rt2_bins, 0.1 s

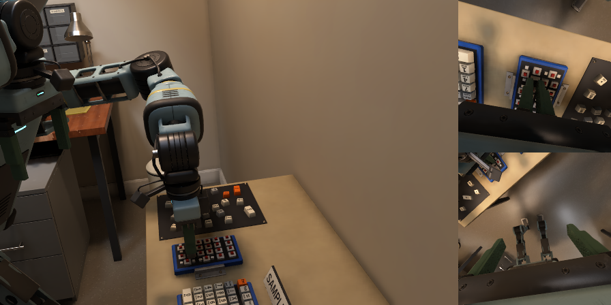R 351 -101 282, 0 0 -100, 0 -100 0, 110. L 545 12 40, 1 0 -100, -39 92 -1, 7. Base. Camera 801 -652 546, -22 89 -40, 98 21 -6

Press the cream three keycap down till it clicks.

0 128 128 128 128 128 128 0 128 128 125 128 128 128 235 128 128 128
